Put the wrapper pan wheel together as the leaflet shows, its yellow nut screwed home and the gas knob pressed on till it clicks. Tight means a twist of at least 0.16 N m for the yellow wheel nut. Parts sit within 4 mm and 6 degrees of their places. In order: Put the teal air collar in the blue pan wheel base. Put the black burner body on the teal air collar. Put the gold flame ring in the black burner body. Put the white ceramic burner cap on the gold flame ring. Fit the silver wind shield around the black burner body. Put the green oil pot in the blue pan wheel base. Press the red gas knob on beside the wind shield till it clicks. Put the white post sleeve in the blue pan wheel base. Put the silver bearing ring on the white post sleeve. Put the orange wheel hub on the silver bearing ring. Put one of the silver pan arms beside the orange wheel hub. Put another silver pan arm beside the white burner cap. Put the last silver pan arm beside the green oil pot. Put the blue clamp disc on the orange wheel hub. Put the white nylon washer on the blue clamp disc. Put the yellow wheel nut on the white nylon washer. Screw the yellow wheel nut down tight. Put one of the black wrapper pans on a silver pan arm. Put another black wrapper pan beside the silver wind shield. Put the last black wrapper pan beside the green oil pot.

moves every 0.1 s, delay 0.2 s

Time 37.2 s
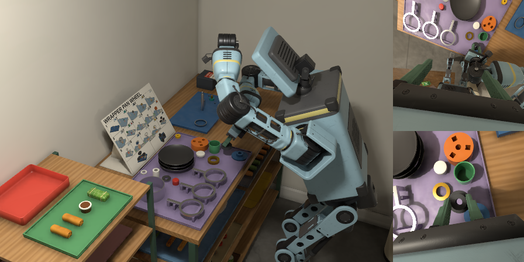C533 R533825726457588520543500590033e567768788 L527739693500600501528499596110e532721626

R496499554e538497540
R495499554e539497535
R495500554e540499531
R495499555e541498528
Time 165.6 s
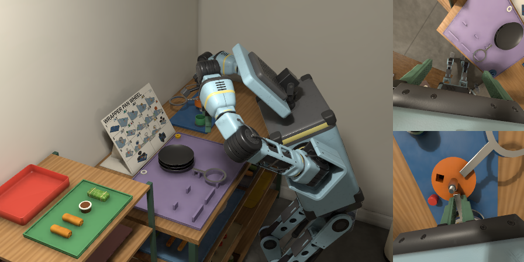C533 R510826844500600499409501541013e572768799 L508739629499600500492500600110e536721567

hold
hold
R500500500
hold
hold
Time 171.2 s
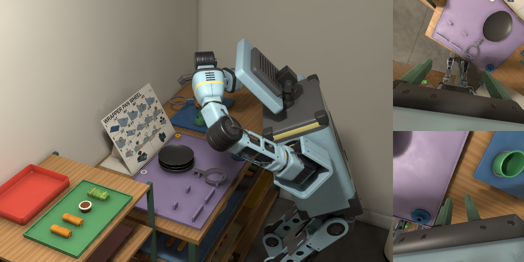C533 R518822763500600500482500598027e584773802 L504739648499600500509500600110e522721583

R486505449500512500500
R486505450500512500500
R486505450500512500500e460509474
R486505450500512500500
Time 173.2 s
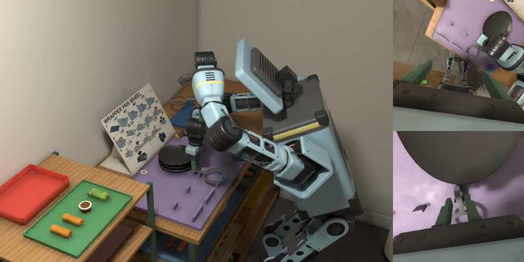C533 R498834686500600500544500590027e532788755 L504739648499600501509500600110e522721582

R501508500
hold
R500500500
R500500500500500500473
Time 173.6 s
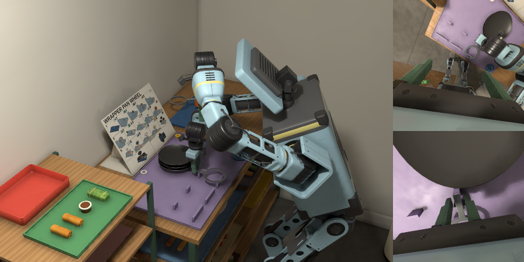C533 R498839686500600500543500590027e532791755 L504739648500600501509500600110e522721582

hold
hold
hold
hold
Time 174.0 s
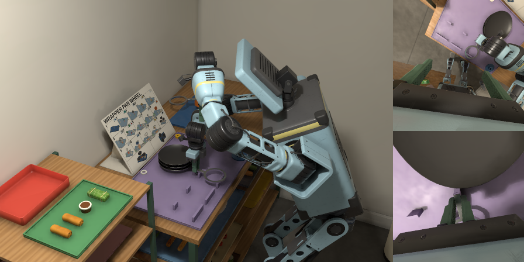C533 R498839686500600500543500590013e533791755 L504739648499600501509500600110e522721582

hold
R500489500
R501479503
R507476517500502500500
R515480533500504499500
R520486545500505499500e523491541
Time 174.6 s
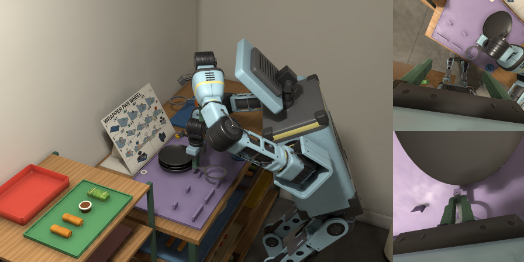C533 R498833688500600500543500590013e532789756 L504739648500600501509499600110e522721582

R522492549500505499500
R523494550500506500500
R522494550500506500500
R521494551500505499500
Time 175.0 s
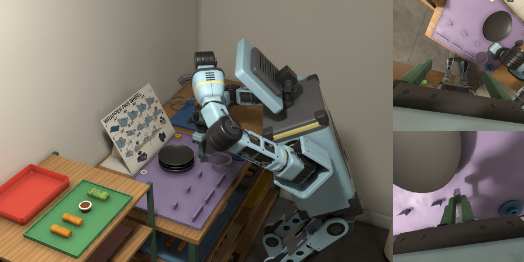C533 R506828707500600500550500587013e541785772 L504739648499600501509499600110e522721582

R520494551500505499500
R517493552500506499500
R515494552500506499500e545483528
R511493553500506500500
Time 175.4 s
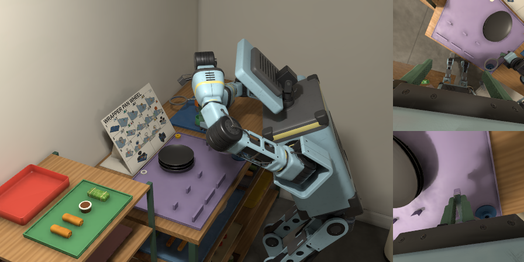C533 R515825730500600500557500582013e559782789 L504739648499600501509499600110e522721582

R508493554500505500500
R506494554500505499500
R505494554500506499500
R504493555500506500500
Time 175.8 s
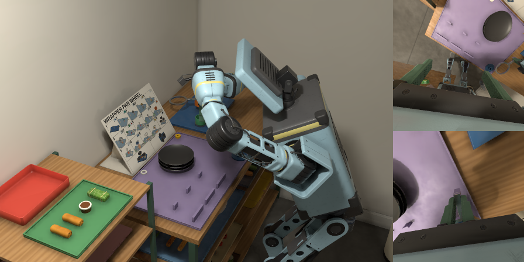C533 R519822753500600500563500577013e578775800 L504739648499600501509499600110e522721582

R502493555500506500500
R499493555500506500500
R496494554501506500500
R493494554501505500500
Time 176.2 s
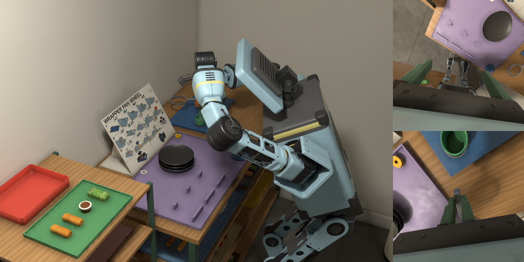C533 R520820775500600499569500572013e592770804 L504739648499600501509499600110e522721582

R491493554500505500500
R490493553500506500500
R489494553501506500500
R488495553501505500500e483501497
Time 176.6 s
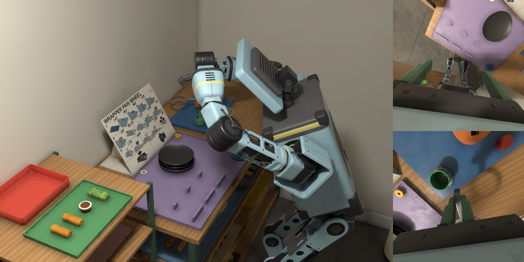C533 R517816801500600499576500565013e594769804 L504739648499600501509499600110e522721582

R488495549501505500500e479500496
R491500537501504500500
R494505524501503500500
R497504511
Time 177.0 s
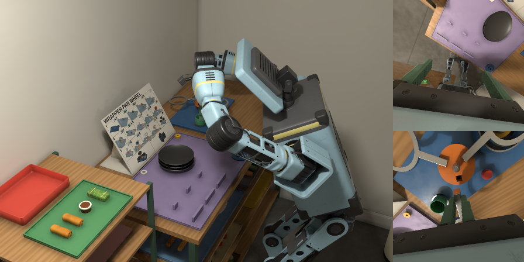C533 R513815823501600499581500559013e587769803 L504739648499600501509500600110e522721582

R499501503
hold
hold
hold
hold
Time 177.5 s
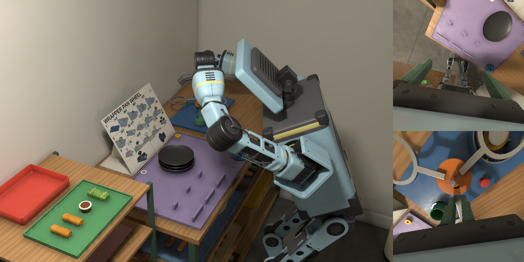C533 R512816828500600500582499558013e584770802 L504739648499600501509500600110e522721582

R499499499
hold
hold
R500500500
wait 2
R500501500
R500503499499499500500
R500505499
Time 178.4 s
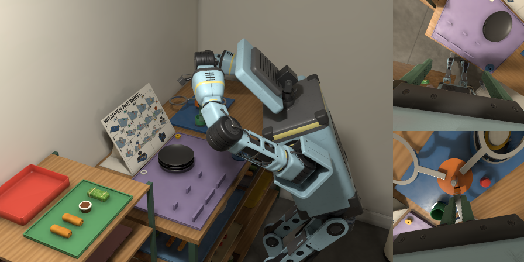C533 R511816828500600500582500558013e584770802 L504739648499600501509500600110e522721582

R500505500500499500500
R500505500
R500505500
R500506500
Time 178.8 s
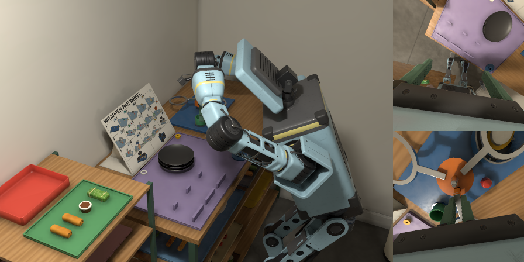C533 R511818827500600500581500559013e584771802 L504739648499600501509500600110e522721582

R500506500
R500505500
R500505499
R500505499
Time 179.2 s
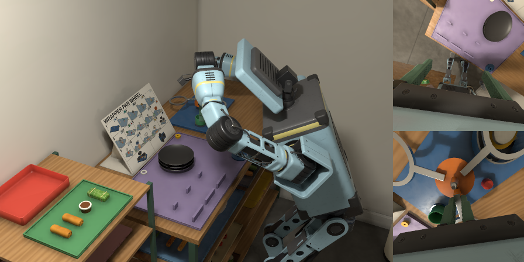C533 R511821827500600500581500559013e584771802 L504739648499600501509500600110e522721582

R500505500
R500505500
R500505500
R500505500
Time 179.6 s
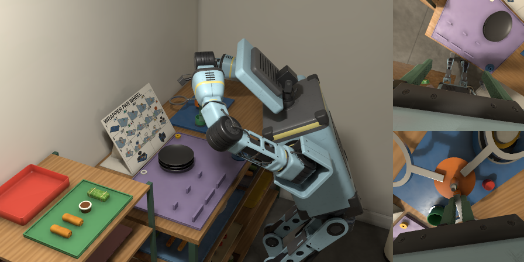C533 R511823827500600500581500559013e584772802 L504739648499600501509500600110e522721582

R500505500
R500505500
R500506500
R500505500
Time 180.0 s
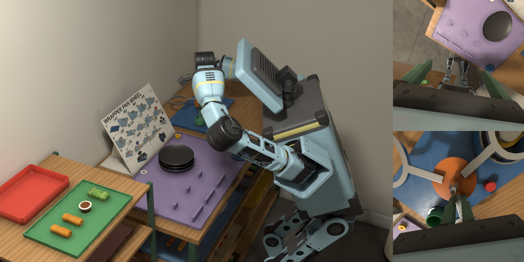C533 R511826827500600500581500559013e584773802 L504739648499600501509500600110e522721582

hold
hold
R500500501
hold
hold
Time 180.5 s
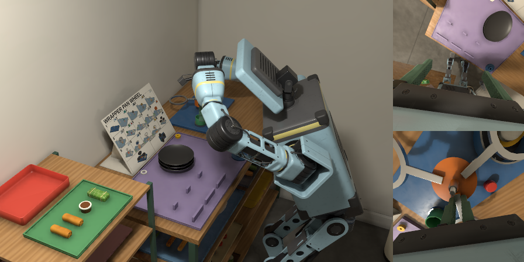C533 R511826827500600500581500559013e584773802 L504739648499600501509499600110e522721582

R500501500
R500500500
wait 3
R500500500500500500511
hold
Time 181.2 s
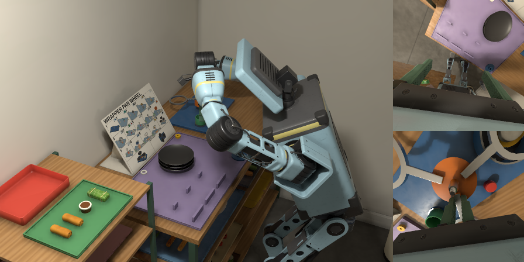C533 R511826827500600500581500559013e584773802 L504739648499600501509500600110e522721582

hold
R501496497
R502490493500499500500
R507485480498497498500
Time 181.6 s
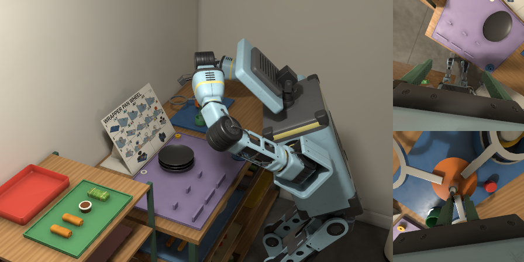C533 R511826827500600500581500559024e584773802 L504739648499600501509500600110e522721582

R513484464496495496504
R518487454496494495500
R520491449496493494509
R520495448495493494500
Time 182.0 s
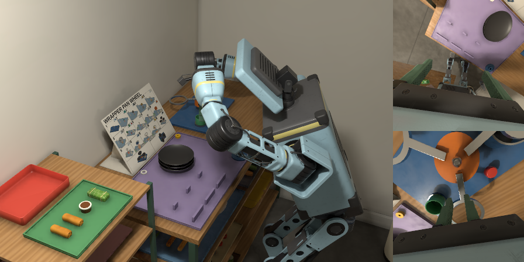C533 R515820816504600497578499563028e588771803 L504739648500600501509500600110e522721582

R520498447494493494504
R521501448494493494500
R521503447495493494503
R521505447495493494500
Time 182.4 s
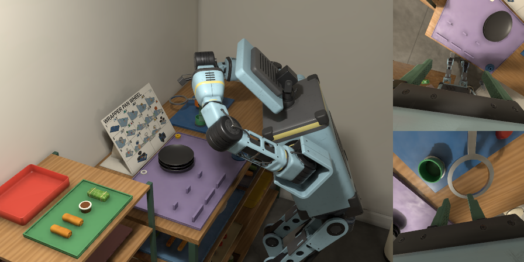C533 R524818794512599491570497571038e594769804 L504739648500600501509500600110e522721582

R520508448494493494500
R520510448494493494500
R520512449495493494504
R519512449495493494500e487506498
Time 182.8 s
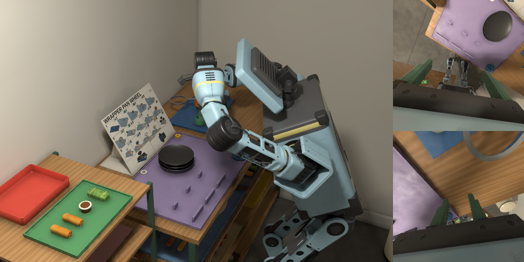C533 R532820774521597487563497577041e595770804 L504739648500600501509500600110e522721582

R519513449495494494500
R519512450495494495500
R520513450495493494504
R519513451495493494500
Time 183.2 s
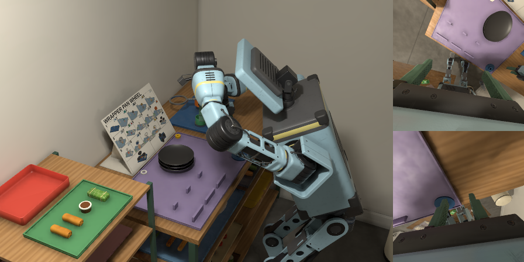C533 R542826750531593483554497584045e589773803 L504739648500600500509500600110e522721582

R518514453495494495500
R515515462496495496500
R509515476497497498500
R504511489498499499500
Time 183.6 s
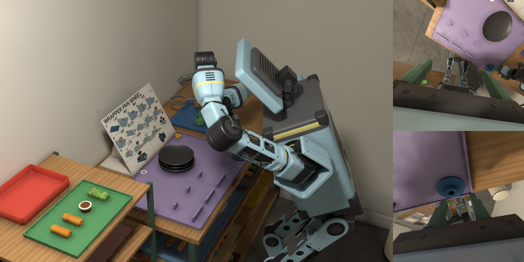C533 R549831731540590481546499589049e579782799 L504739648499600500509500600110e522721582

R502505497
hold
hold
R500501500
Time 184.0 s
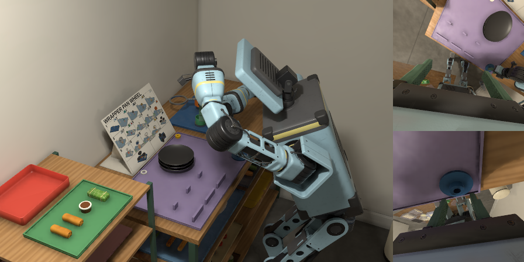C533 R552836724542588479544500590049e576786797 L504739648499600501509500600110e522721582

R499507500
R499513500
R499515500
R500514500
R500509500
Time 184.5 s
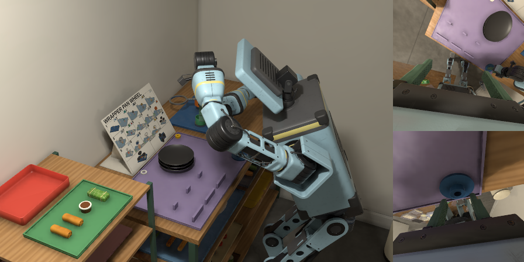C533 R552838724542588479544500590049e576787797 L504739648499600501509500600110e522721582

hold
hold
R500500500500500500460
R500500500500500500460
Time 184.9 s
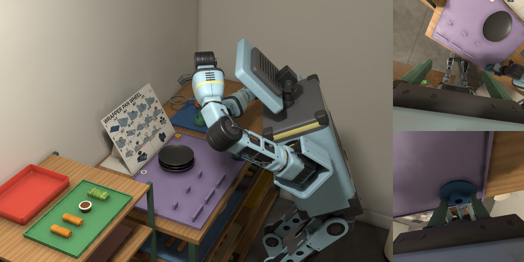C533 R552843724542588479544500590049e576788796 L504739648499600501509500600110e522721582

R500500500500500500460
R500500500500500500466
hold
hold
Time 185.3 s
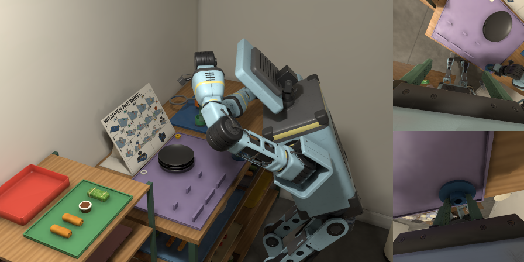C533 R552843724542588479544500590033e576788796 L504739648499600501509500600110e522721582

hold
hold
R500500501
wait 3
R500491502500499500500
R499481506500497500500
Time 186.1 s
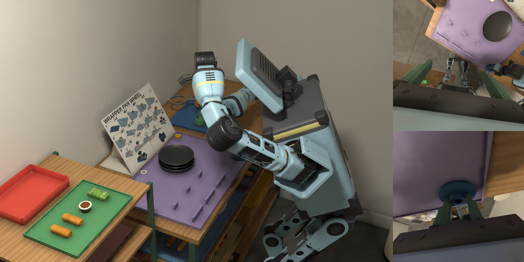C533 R552843725542588479544500590033e577788796 L504739648499600501509500600110e522721582

R493475518500492500500
R488474532500486500500
R485475540500483500500
R484476543500482500500
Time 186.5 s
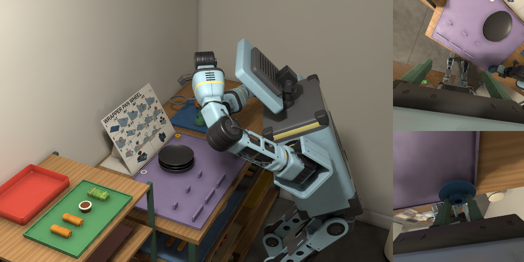C533 R550834730544588483535500593033e577785797 L504739648499600501509499600110e522721582

R484476544501482499500e501484504
R484477543501482500500e499482503
R485479539500483500500e499484502
R487481536500484500500e501479503
